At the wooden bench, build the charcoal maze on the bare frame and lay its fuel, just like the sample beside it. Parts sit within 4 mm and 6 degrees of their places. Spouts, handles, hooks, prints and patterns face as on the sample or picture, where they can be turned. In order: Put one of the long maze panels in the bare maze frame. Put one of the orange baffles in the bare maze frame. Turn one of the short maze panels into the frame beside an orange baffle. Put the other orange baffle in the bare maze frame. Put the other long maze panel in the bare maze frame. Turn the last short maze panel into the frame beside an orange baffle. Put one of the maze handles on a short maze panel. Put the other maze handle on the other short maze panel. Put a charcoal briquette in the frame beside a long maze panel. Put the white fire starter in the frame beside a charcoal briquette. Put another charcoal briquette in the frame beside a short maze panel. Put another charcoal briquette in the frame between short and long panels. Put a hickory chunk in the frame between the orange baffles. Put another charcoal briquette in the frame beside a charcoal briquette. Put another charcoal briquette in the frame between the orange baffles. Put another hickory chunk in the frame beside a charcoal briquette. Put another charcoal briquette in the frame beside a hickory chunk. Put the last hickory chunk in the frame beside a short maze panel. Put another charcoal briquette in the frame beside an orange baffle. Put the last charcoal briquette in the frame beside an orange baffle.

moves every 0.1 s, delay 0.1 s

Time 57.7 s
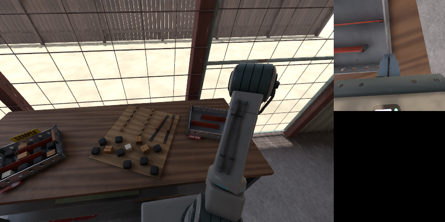C542 R602650389500600500598500479002e555548330

hold
hold
hold
R499507500
R499515500
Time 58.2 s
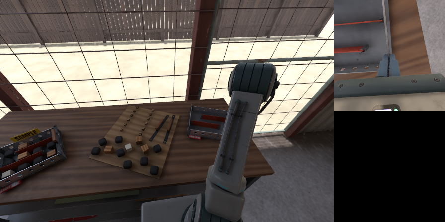C542 R602650390500600500598500479002e555547330

R500516500
R500513500
R500512499
R500514500
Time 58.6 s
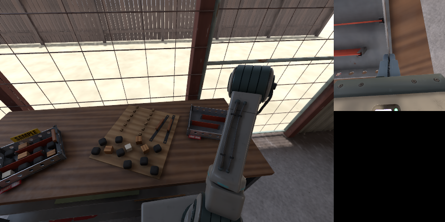C542 R602656389500600500598500479002e556550332

R500517500
R500519500
R500516500501500500500
R499511499
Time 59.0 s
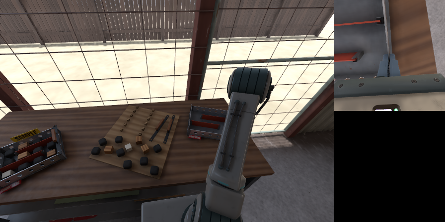C542 R602664390500600500598500479002e557553335

hold
R500501500
hold
hold
R500500500
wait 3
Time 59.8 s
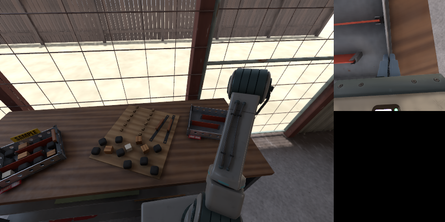C542 R602665389500600500598500479002e558554335

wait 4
R500500500500500500511
hold
hold
hold
R500497500
